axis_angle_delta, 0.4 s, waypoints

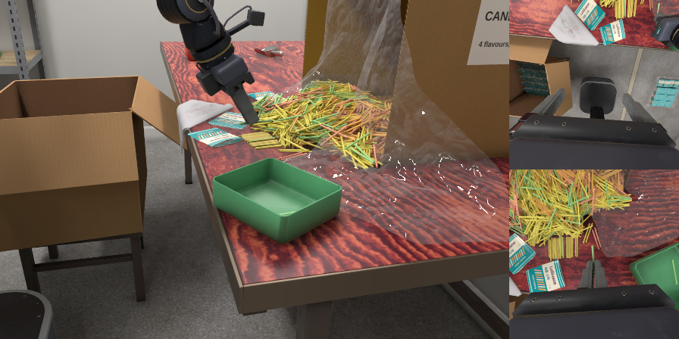R 689 -120 89, 49 8 -87, 17 -98 0, 3. L 482 88 312, 0 0 -100, 0 -100 0, 110. Camera 510 -852 327, 23 88 -41, 97 -24 3

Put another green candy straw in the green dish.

right position: -0.5 -14.9 -0.2; rotation: -0.16 0.97 -0.17 0.1; gripper: 0.0
left position: 0.0 0.0 0.0; rotation: 0.35 -0.93 -0.03 0.1
